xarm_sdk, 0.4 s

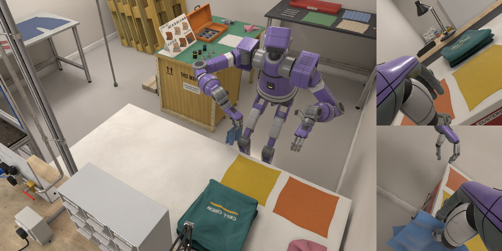R 479 -30 952, 0 8 -100, 5 100 8, 3, tips 15 41 122, 21 59 125, 4 58 124, -12 54 122. L 444 307 934, 39 0 -92, -92 1 -39, 34, tips 14 -23 124, 21 -72 126, 4 -71 126, -13 -72 122. Base. Camera 1655 441 2067, -61 -42 -67, -56 83 -2
right.set_servo_cartesian([479.0, -30.4, 951.7, 175.2, 0.0, 177.2])
right.set_gripper_position(22)
right.move_thumb(15.1, 40.5, 122.3)
right.move_index(20.6, 58.6, 125.1)
right.move_middle(3.9, 57.5, 124.2)
right.move_ring(-12.5, 54.2, 121.8)
left.set_servo_cartesian([443.5, 306.7, 934.5, -157.2, 0.2, -90.3])
left.set_gripper_position(298)
left.move_thumb(14.4, -22.9, 124.4)
left.move_index(20.8, -71.5, 125.6)
left.move_middle(3.8, -71.5, 125.7)
left.move_ring(-12.7, -72.3, 121.6)
base.move(0.0, 0.0, 0.0)

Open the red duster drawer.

right.set_servo_cartesian([478.9, -30.5, 951.8, 175.2, 0.0, 177.2])
right.set_gripper_position(1)
right.move_thumb(16.5, 48.5, 119.4)
right.move_index(20.5, 52.2, 122.3)
right.move_middle(4.1, 54.9, 123.2)
right.move_ring(-12.5, 54.1, 121.8)
left.set_servo_cartesian([417.9, 284.9, 879.0, -151.7, -0.3, -90.3])
left.set_gripper_position(299)
left.move_thumb(14.5, -22.6, 124.4)
left.move_ring(-12.6, -71.9, 121.5)
base.move(0.2, -0.2, 0.0)
